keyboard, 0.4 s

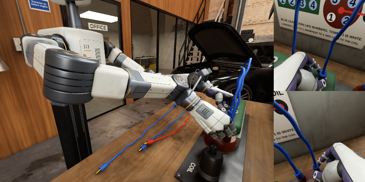R 292 259 360, 66 73 16, 24 0 -97, 3, tips 16 32 124, 17 56 126, 6 46 63, -10 43 56, -22 42 50. L 398 274 506, -6 71 -70, -99 2 10, 5, tips 19 -33 124, 17 -62 124, 7 -45 63, -10 -43 56, -22 -42 51. Base. Camera 1202, -1 30 95, 100 3 0

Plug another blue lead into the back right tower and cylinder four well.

R> f2 x3 thumb 2 1 0 index 0 -1 -1 L> f5 x5 thumb -2 0 -1
